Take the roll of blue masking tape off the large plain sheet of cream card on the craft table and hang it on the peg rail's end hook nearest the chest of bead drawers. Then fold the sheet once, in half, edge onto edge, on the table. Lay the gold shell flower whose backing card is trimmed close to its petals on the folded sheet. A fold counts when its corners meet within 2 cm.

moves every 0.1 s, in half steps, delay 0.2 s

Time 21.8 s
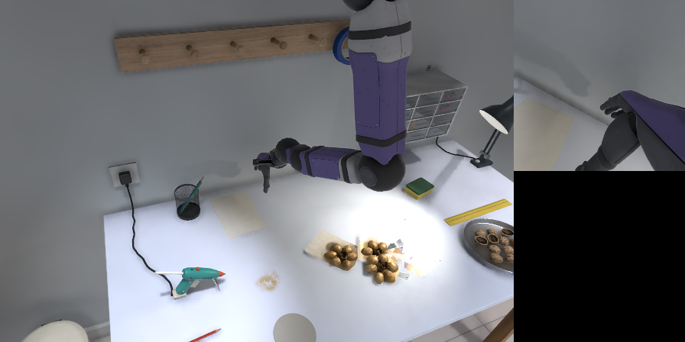C539 R512699486489599499473497596093t515490622i521603619m504605623r487606619l471601599e575616401

R460518454502482490500
R476510471501488494500
R489504486
hold
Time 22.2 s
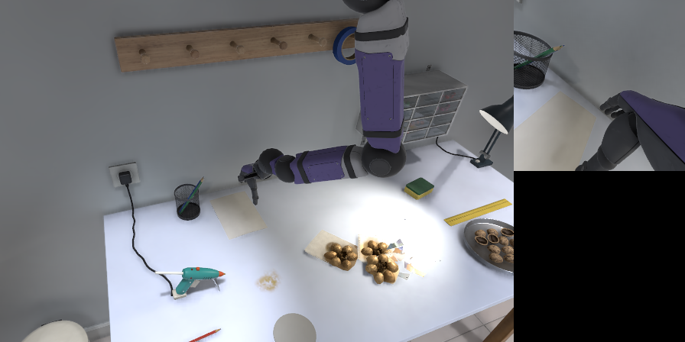C539 R502704476499600500459499591093t515490622i521603619m504605623r487606619l471601599e580617415

R500500500500500500500
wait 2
Rt500498499i500504498m500501499
Rt500490497i500513494m500508496r500504498l500502499
Rt499481492i500521487m500517490r500513493l500507495
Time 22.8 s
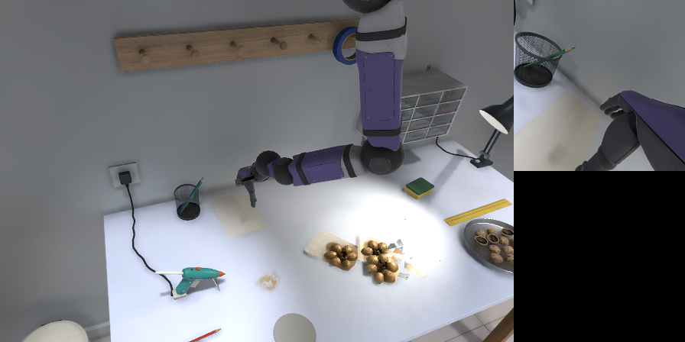C539 R501705474500600500457500590093t515490622i521603619m504605623r487606619l471601599e579618416

Rt500477486i500519486m500523484r500520488l499513490
Rt500483486i500515486m500516487r500521485l497518483
Rt499491491i500508491m500509491r500515486l497516483
Rt500496495m500505494r500507492
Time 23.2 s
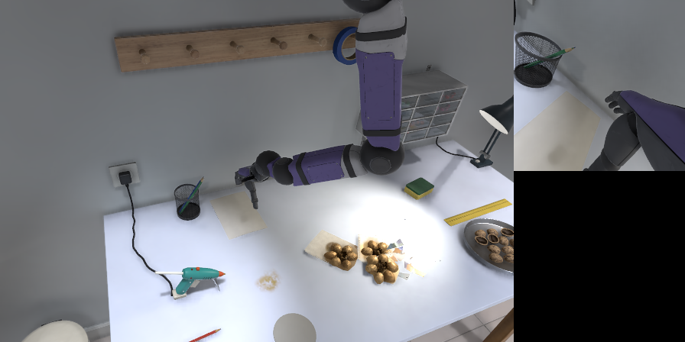C539 R501704474500600500457500590093t515469613i521624606m504625611r487621611l471611592e580618416

Rt500499498r500503496l499504494
Rt501501500i500497503m500497503r500495504l501498503
R500504500t500509506i500489510m500489510r500487511l503491511
R502512501t500511509i500488510m500488510r500487511l503490511
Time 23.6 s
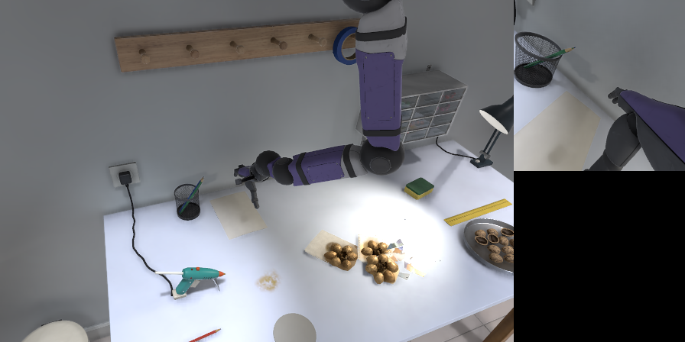C539 R501704474500600500457500590093t515463605i521630599m504632603r487632600l468624577e580618416

R502526501498500499500t500512509i500487510m500488510r500487510l502490511
R504540500496500498500t500510506i500489507m500490507r500494504l501496504
R504546500t500510505i500495503m500495503r500494504l501497503
R507546499498500499500i500498502m500498501r500497502l500496503
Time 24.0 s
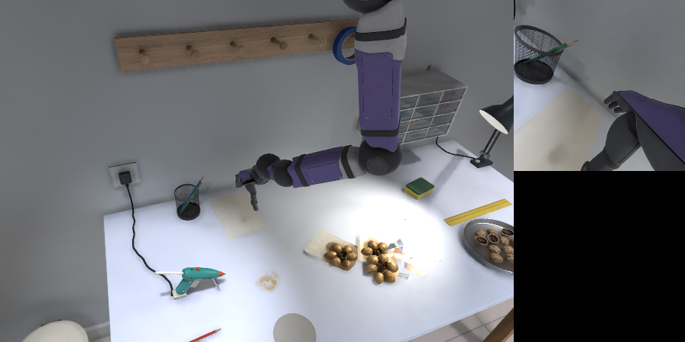C539 R501709474500600499457501590093t515474614i521616611m504618615r487617613l471612590e578618416

R504538500498500499500t500503502i500499500m500498500
R502530501t500491496i500500501m500499501l500499501
R500522500t500498499i500498501m500498501l500500501
R500512500t500507501i500498501m500499500
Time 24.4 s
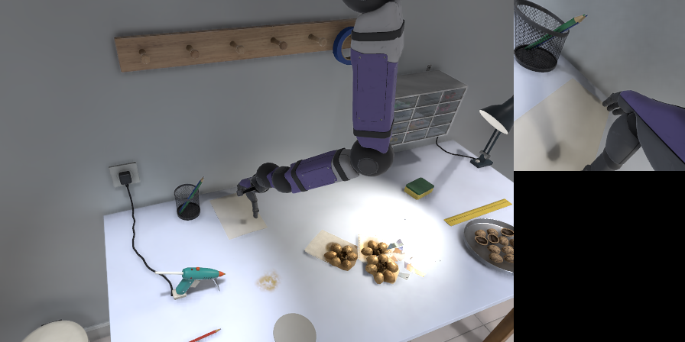C539 R502718474501600498457503590093t515483619i521612614m504613618r487613616l471608594e574619417

R500506500t500522506i500492503m500496501
Rt500501500i500500501m500500501
R500500500t500500499i500499500
Rt500491497i500503499m500502500
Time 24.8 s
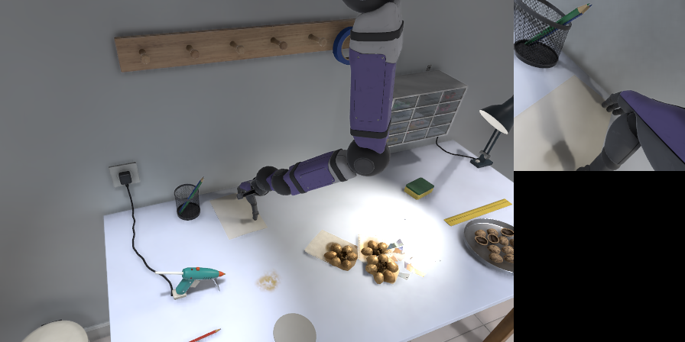C539 R502720474501600498457503590093t515491621i521607616m504610619r487613616l471608594e572619417

hold
R500504500
R500508500
R500510500
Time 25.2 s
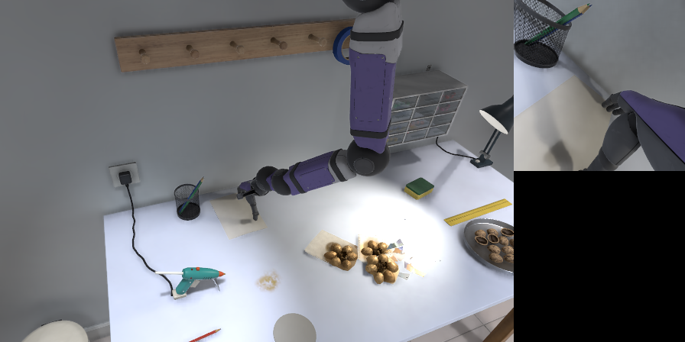C539 R502720474501600498457503590093t515484618i521610615m504612619r487613616l471608594e572619417

R500510500
R500510500
R501512498t500503502i500497502m500497502r500496502l500495504
Rt500505503i500495503m500495503r500493504l500493505
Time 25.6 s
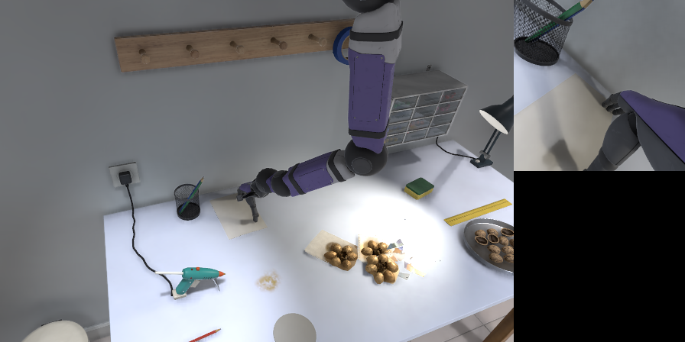C539 R502722474501600498457502590093t515483618i521610615m504613619r487613616l471608594e571620418

Ri500494503
Ri500495502m500494503r500495502
Rm500493503
R504510497t501507503
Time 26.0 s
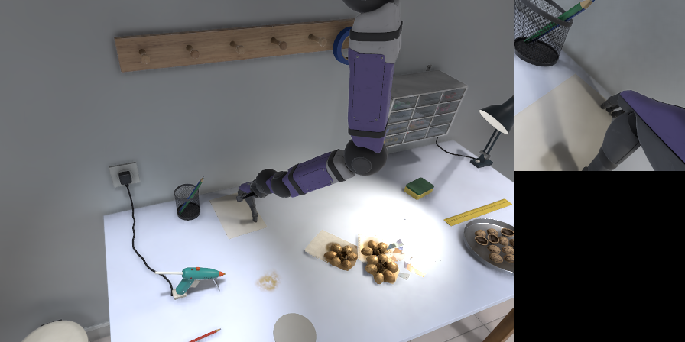C539 R502722474500600499457501590093t514483619i521605618m503612620r487607619l471602598e571620418

Rt501508503m501493503
Rt501515503i500496501m501494501r500497500l500498501
R504510495t501531504i500488503m501489502
Rt502546502i499481504m501484503
Rt502544501r500499500
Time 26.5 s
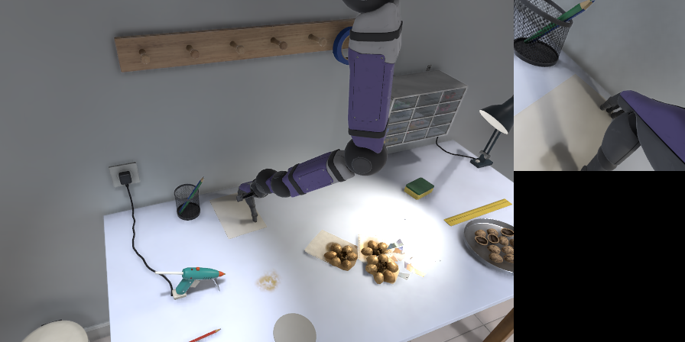C539 R502722474501600499457501590093t515484620i521602619m504612620r488604620l471601599e571620418

Rt503538500i499486502m500487503r500498500l500499501
Rt503527496i500487501m500485500r500490500l501492504
R508518497t502512497i500492501m500488500r500486500l501489505
Rt501500499i500496501r500487500l501489504
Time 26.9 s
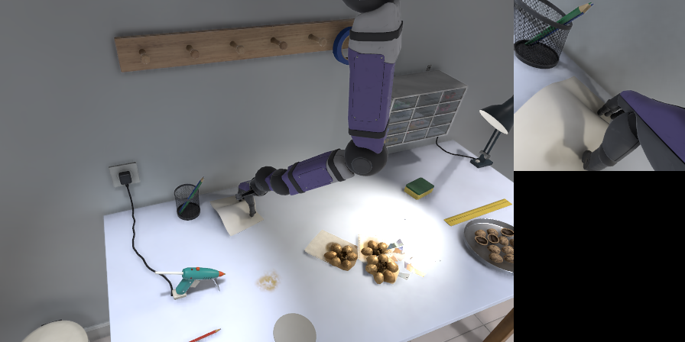C539 R501721474501600497457503590062t514516623i521587623m504598623r488600620l471599600e571620418

Rt500492500i500499500r500491500l500493503
Rt500490501i500501500m501494500
Rt500490501i500503500m501495500
Rr500498500l500498501
